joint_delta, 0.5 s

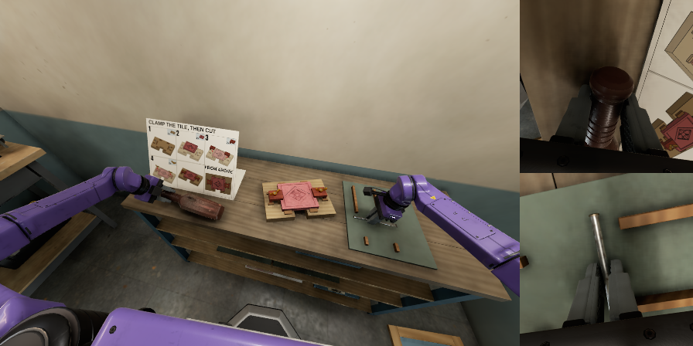R joints 60 66 109 89 56 94 -91, 521 -379 22, 1 11 -99, 99 -11 0, 12. L joints 90 87 70 96 90 55 62, 504 457 41, 36 -27 -89, 89 -18 42, 34. Torso joints 794. Base. Camera 129 11 649, 67 10 -73, 14 -99 0

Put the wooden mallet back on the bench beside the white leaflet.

R496499502499500498500501 L498317515309410798460466 B500500500
